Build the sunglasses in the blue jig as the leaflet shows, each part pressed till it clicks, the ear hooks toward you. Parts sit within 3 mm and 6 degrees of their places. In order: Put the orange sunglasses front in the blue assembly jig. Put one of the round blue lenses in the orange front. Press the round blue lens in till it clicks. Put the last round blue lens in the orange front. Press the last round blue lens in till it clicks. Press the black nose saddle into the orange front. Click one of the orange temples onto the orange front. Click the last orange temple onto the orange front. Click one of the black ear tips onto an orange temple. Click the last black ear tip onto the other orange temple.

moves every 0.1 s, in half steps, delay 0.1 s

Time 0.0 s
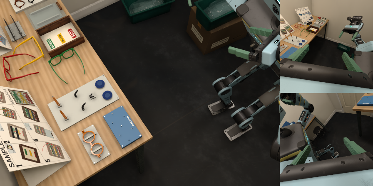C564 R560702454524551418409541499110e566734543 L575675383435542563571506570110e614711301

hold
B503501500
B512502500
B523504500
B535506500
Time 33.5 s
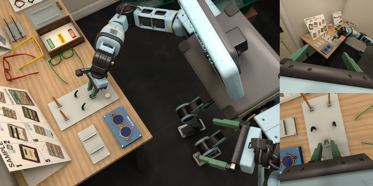C564 R436770383465591478446499584028e479735467 L541682302417542537544506590110e590722237

R481512487500498500500
R481516485
R484518490
R490520495
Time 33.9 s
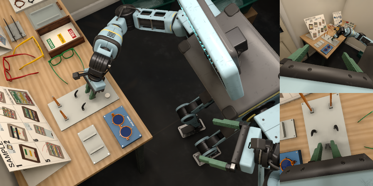C564 R433773380465591478445499584028e478737464 L541682302417542537544506590110e590722237

R497518497
R500510500
hold
hold
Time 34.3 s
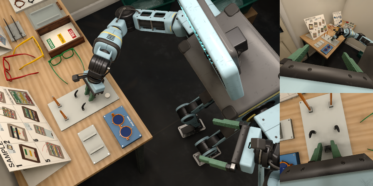C564 R432776380465591478445499584028e478738464 L541682302417542537544506590110e590722237

R500500500500498500472
hold
hold
hold
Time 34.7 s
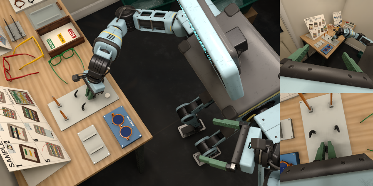C564 R432775380465591478444499583010e478738464 L541682302417542537544506590110e590722237

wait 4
R502486499
R505472496
R520462479
R539464458500502500500
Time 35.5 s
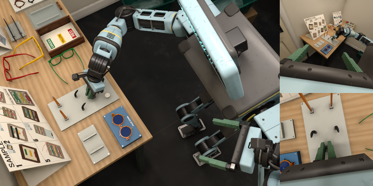C564 R433772379465591478445499583010e477736462 L541682302417542537544506590110e590722237

R558478439e483492453
R571492427500502500500
R575498421500502500500
R577500420500502500500
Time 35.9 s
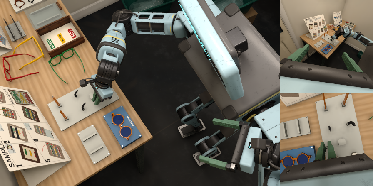C564 R446767365465591478446499584010e474736449 L541682302417542537544506590110e590722237

R576500423500502500500
R571502427500502500500
R561506436
R547510451
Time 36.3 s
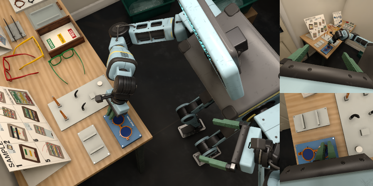C564 R462768348464591479447499585010e472738432 L541682302417542537544506590110e590722237

R530516469
R514518485
R505512496
R502504499
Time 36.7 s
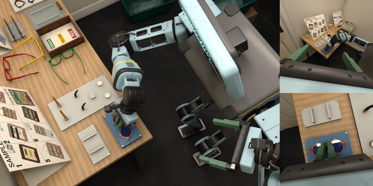C564 R468771343464591479447499585010e473740427 L541682302417542537544506590110e590722237

hold
R500500500500502500500
hold
hold
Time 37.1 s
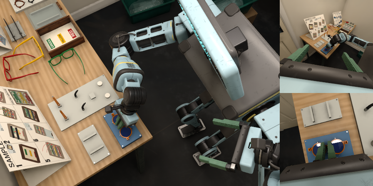C564 R468771343464591479448499585010e473740427 L541682302417542537544506590110e590722237

hold
R500504500
R497506499
R498508501
R500508500
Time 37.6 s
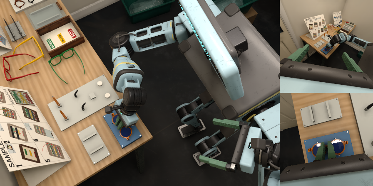C564 R468772342464591479448499585010e473741427 L541682302417542537544506590110e590722237

R500508500
R500508500
R500510500
hold
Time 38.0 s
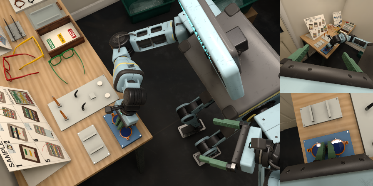C564 R468773342463591479448499585010e473741427 L541682302417542537544506590110e590722237

hold
R500504500
R500498500
R502492499
R502490499 L500500500
hold
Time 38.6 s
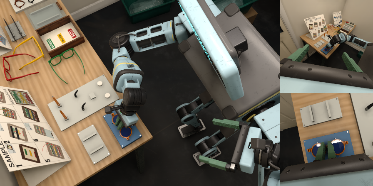C564 R468771342464591479448499585010e473741427 L541682302417542537544506590110e590722237

R500498500
hold
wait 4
R498502501
R498506501500498500500
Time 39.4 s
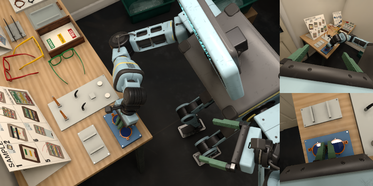C564 R468771342464591479448499585010e473741427 L541682302417542537544506590110e590722237

R500508500
R500508500
R500508500
R500508500
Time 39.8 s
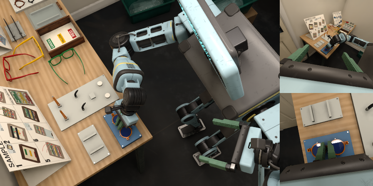C564 R468773342464591479447499585010e473741428 L541682302417542537544506590110e590722237

R500510500
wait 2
R500504500
R500498500
hold
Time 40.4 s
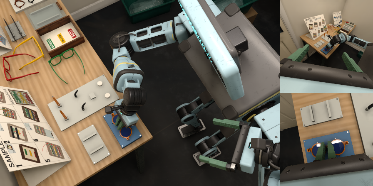C564 R468773342464591479447499585010e473741427 L541682302417542537544506590110e590722237

hold
hold
R500498500
R499498498
R499500498
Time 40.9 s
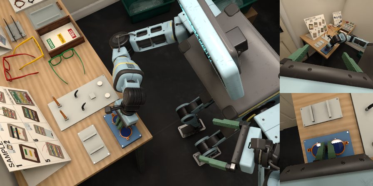C564 R468772342464591479447499585010e473741427 L541682302417542537544506590110e590722237

R500504500
R500508500
R500510500
hold
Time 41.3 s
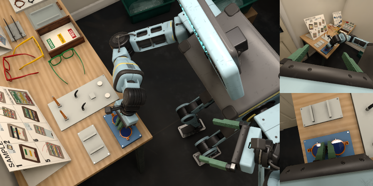C564 R468773342464591479447499585010e473741427 L541682302417542537544506590110e590722237

hold
R500504500
R500498500
hold
hold
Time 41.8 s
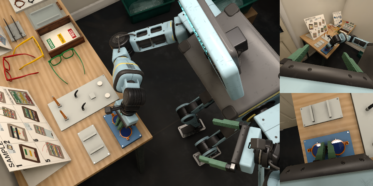C564 R468772342464591479447499585010e473741427 L541682302417542537544506590110e590722237

hold
R501498502
R503498503
R503500501
R500504500
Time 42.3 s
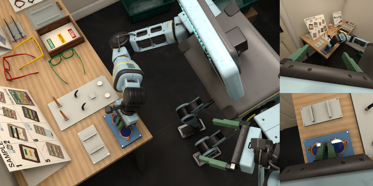C564 R468772343464591479447499585010e473741427 L541682302417542537544506590110e590722237

R500508500
R500510500
hold
hold
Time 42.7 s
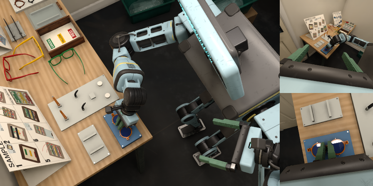C564 R468773343464591479447499585010e473742428 L541682302417542537544506590110e590722237

hold
R500504500
R500498500
hold
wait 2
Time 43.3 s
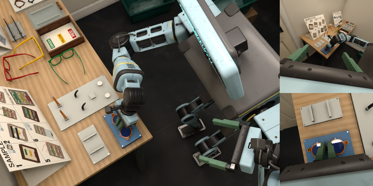C564 R468772343464591479447499585010e473741427 L541682302417542537544506590110e590722237

R498498501
hold
R498500501
R500504500
R500508500
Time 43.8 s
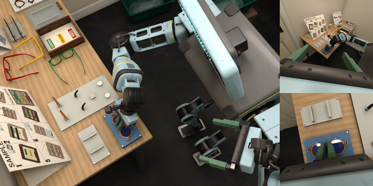C564 R468772343464591479447499585010e473741428 L541682302417542537544506590110e590722237

R500510500
hold
hold
R500504500
R500498500
